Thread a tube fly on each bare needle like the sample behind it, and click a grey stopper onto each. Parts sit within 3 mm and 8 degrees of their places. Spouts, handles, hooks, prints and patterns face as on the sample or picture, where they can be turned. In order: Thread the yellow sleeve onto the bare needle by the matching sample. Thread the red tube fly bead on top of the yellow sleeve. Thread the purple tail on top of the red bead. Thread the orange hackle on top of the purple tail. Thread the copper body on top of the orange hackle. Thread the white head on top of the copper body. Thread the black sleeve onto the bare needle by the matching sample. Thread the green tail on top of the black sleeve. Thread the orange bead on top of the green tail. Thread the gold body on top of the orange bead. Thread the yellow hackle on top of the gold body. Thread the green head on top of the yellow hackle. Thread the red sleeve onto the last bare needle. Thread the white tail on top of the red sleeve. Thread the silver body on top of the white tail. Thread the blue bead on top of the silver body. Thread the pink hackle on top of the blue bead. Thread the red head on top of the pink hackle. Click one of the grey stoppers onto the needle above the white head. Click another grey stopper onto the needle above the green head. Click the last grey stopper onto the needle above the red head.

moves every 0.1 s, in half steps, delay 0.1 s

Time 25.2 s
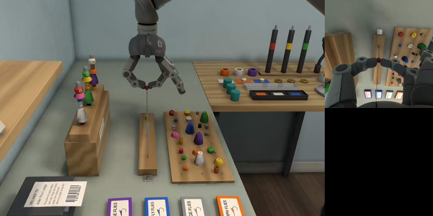C527 R490602483500600500600500506007t500483658i530610668m500513660r470610668e556497420

R500538500
R500556500
R500572500
R500576500
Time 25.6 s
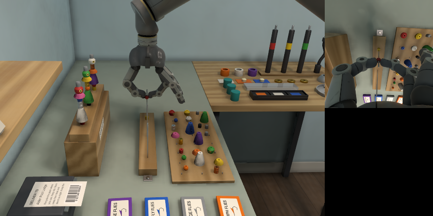C527 R490616483500600500600500506007t500483658i530610668m500513660r470610668e553502421

R500568500
R500546500
R500526500
R500512500
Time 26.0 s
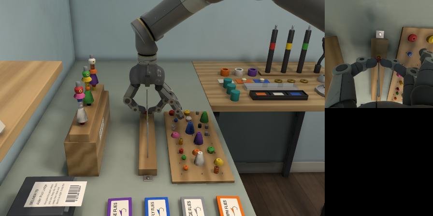C527 R490625483500600500600500506007t500483658i530610668m500513660r470610668e550508422

hold
hold
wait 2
R500498500
R500494500t500501500m500499500
